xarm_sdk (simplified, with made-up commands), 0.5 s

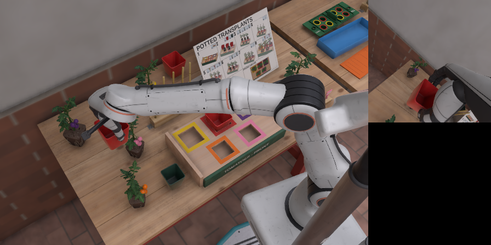R 495 509 1144, 3 -10 -99, 96 26 1, 76, tips 22 17 177, 34 115 178, 9 115 178, -14 61 80, -31 59 72. Base. Camera -219 547 2119, 54 -21 -82, -37 -93 0
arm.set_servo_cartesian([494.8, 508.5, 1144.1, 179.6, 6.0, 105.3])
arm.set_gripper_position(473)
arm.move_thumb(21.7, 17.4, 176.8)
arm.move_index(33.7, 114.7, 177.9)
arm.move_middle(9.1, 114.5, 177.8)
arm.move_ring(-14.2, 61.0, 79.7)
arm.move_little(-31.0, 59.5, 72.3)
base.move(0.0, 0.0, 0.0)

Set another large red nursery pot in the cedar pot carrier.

arm.set_servo_cartesian([495.1, 508.5, 1144.0, 179.7, 5.8, 105.3])
arm.set_gripper_position(380)
arm.move_thumb(21.7, 27.3, 176.3)
arm.move_index(33.3, 110.9, 177.5)
arm.move_middle(9.0, 108.6, 176.7)
arm.move_ring(-14.6, 60.7, 79.8)
arm.move_little(-30.5, 59.4, 72.3)
base.move(62.4, -125.1, 0.0)
